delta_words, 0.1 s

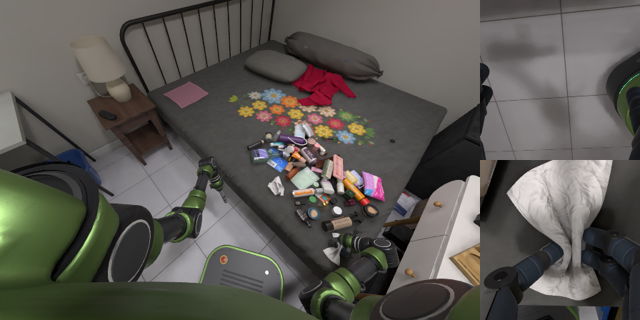R 487 930 116, 0 100 0, 76 0 -65, 15, tips 0 -4 146, 12 30 147, -12 27 147. L -128 954 426, 1 100 5, 53 3 -84, 126, tips 0 75 145, 12 -74 147, -12 -74 147. Base. Camera 947, 0 82 57, 100 0 0

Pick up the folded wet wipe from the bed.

R down 3 near 1 tipaway 0 close 15t500522486i500479494m500480494 L right 0 B500500500
